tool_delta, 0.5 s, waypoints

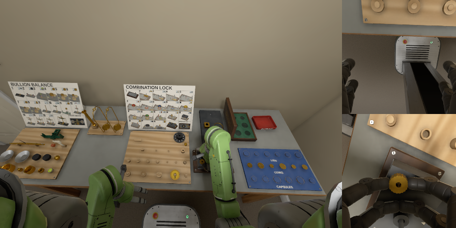R 176 733 254, 0 100 0, -40 0 92, 19, tips 19 -18 130, 18 17 130, -18 5 130, -18 -6 130. L -183 683 87, 0 100 0, 100 0 -2, 126, tips 18 74 147, 18 -74 147, -18 -74 147, -18 74 147. Base. Camera 803, 0 79 61, 100 0 0

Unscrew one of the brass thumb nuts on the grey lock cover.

R511516499500500363485t500509496i500486494m500488493r500512493 L500500500 B500500500
